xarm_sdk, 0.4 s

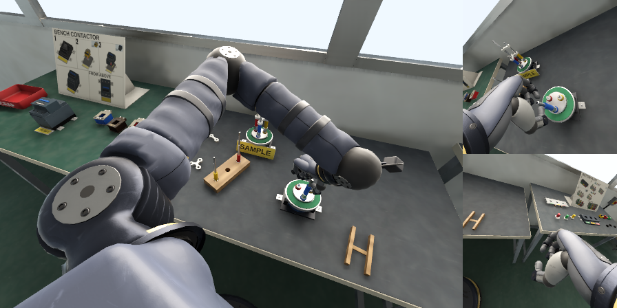R 360 -399 242, 0 26 -97, 100 0 0, 11, tips 17 28 106, 18 66 108, 6 43 74, -10 40 66, -21 39 59. L 474 161 146, 0 -1 -100, -56 -83 1, 8, tips 17 -30 106, 18 -64 108, 7 -43 74, -10 -40 66, -21 -39 59. Base. Head 50 47. Camera 102 61 606, 44 52 -73, 76 -65 0
right.set_servo_cartesian([360.1, -399.3, 241.7, 180.0, -14.8, 90.2])
right.set_gripper_position(98)
right.move_thumb(16.7, 28.5, 105.8)
right.move_index(17.6, 65.7, 107.6)
right.move_middle(6.3, 43.4, 74.2)
right.move_ring(-9.8, 39.7, 65.8)
right.move_little(-21.3, 39.0, 59.2)
left.set_servo_cartesian([474.2, 160.7, 145.5, 179.5, -0.5, -33.8])
left.set_gripper_position(73)
left.move_thumb(17.4, -30.3, 106.3)
left.move_index(17.7, -63.9, 107.8)
left.move_middle(6.6, -43.2, 74.2)
left.move_ring(-9.7, -40.0, 65.9)
left.move_little(-21.4, -39.1, 59.5)
base.move(0.0, 0.0, 0.0)
head.move(49.6, 46.9)

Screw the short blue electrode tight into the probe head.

right.set_servo_cartesian([359.9, -399.6, 241.3, 180.0, -14.9, 90.2])
right.set_gripper_position(96)
right.move_thumb(16.9, 28.6, 105.8)
right.move_index(17.5, 66.0, 107.5)
right.move_middle(6.3, 43.4, 74.3)
right.move_ring(-9.8, 39.8, 65.1)
right.move_little(-21.1, 38.9, 59.2)
left.set_servo_cartesian([471.9, 159.1, 146.9, 180.0, 0.3, 1.8])
left.set_gripper_position(76)
left.move_thumb(17.3, -30.3, 106.3)
left.move_index(17.5, -64.2, 107.5)
left.move_middle(6.6, -43.4, 73.7)
left.move_ring(-9.8, -40.8, 65.0)
left.move_little(-21.0, -39.1, 59.0)
base.move(0.1, 0.0, 0.0)
